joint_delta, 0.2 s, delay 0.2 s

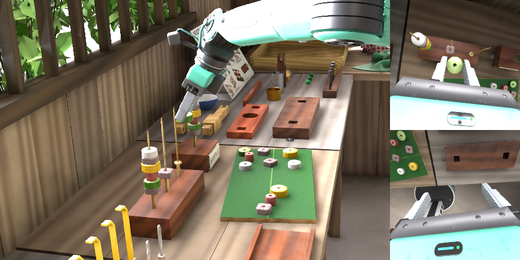R joints 103 73 -86 117 -79 103 -134, 471 -381 310, 0 0 -100, 0 -100 0, 110. L joints 107 32 -111 93 78 -60 -121, 729 144 237, 49 -6 -87, -12 -99 0, 34. Torso joints 599. Camera 476 1330 608, 18 -93 -32, -98 -17 -6

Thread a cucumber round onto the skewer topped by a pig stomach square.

L504497514455528492448498
